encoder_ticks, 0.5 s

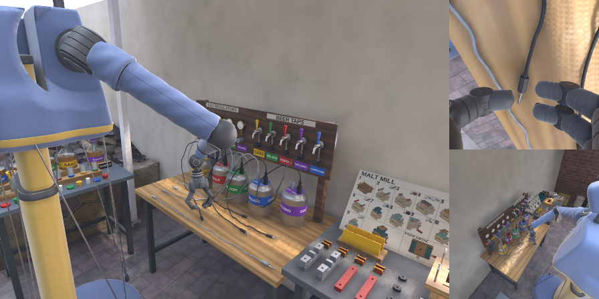R joints 51 38 -93 98 -76 -39 167, 562 -231 64, -1 -17 -99, 96 -28 4, 23, tips 0 -23 159, 15 22 160, -15 22 160. Torso joints 939. Base. Camera -209 -1355 845, 61 73 -31, 77 -63 2
2633,2478,994,3166,1180,1610,3943,23,0,-23,159,15,22,160,-15,22,160,939,0,0,2048

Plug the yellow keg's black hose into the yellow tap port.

2632,2467,974,3136,1202,1609,3924,23,0,-24,158,15,23,160,-15,23,160,938,0,0,2048
